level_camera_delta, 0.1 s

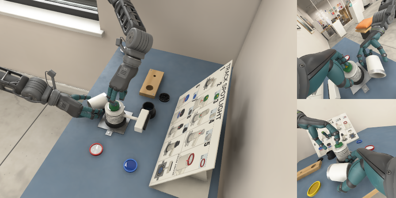R -191 755 604, 67 57 48, 59 -1 -80, 80, tips 15 -1 124, 24 94 125, 6 95 125, -10 40 66. L -83 675 582, -5 100 -3, 48 5 88, 47, tips 15 -16 125, 24 -79 125, 6 -76 125, -10 -40 66. Base. Camera 788, 3 76 65, 100 -4 0

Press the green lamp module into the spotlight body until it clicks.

R499500500500500500501t500500500i500500500m500501500r501500500 L500509502503500500506t500500500i500502500m499486504r500500500
